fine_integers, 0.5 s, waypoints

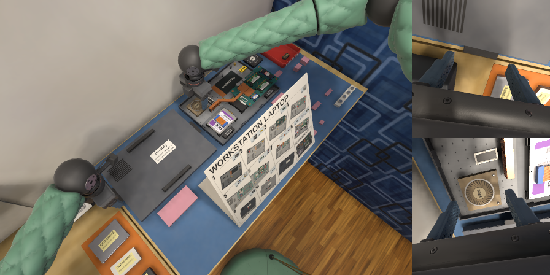R 791 -325 63, 0 0 -100, -100 -1 0, 72. L 730 115 67, 0 0 -100, -100 0 0, 80. Base. Camera 401 -6 793, 31 -29 -90, -71 -70 -2
79123,-32516,6255,22297,-22121,-76,7189,72991,11504,6722,-22204,22199,-39,8006,0,0,0

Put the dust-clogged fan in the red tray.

79115,-32531,2605,22253,-22270,-23,7189,73010,11479,6705,-22200,22197,-48,8006,1,-2,-3
